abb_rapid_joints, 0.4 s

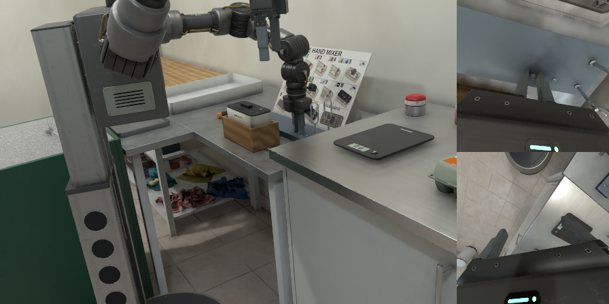R joints 152 37 -122 130 -66 42 -155, 380 -259 399, 0 0 -100, 46 89 0, 110. L joints 88 20 -114 80 -65 2 -10, 570 192 34, 0 0 -100, 32 -95 0, 18. Torso joints 776. Base. Camera 133 -1268 568, 11 93 -36, 98 -17 -12
T_ROB_R: MoveAbsJ [152.0,36.7,-122.2,129.9,-66.2,41.9,-154.9], vmax, fine, tool0;
T_ROB_R: g_MoveTo 110.0;
T_ROB_L: MoveAbsJ [88.0,19.5,-113.9,80.2,-65.5,2.2,-9.9], vmax, fine, tool0;
T_ROB_L: g_MoveTo 17.9;
Set_torso [775.7];
Set_base [0.0,0.0,0.0];

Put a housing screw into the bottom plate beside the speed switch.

T_ROB_L: MoveAbsJ [88.0,19.4,-113.9,80.0,-65.5,2.3,-10.0], vmax, fine, tool0;
T_ROB_L: g_MoveTo 0.0;
Set_base [0.2,0.0,0.0];
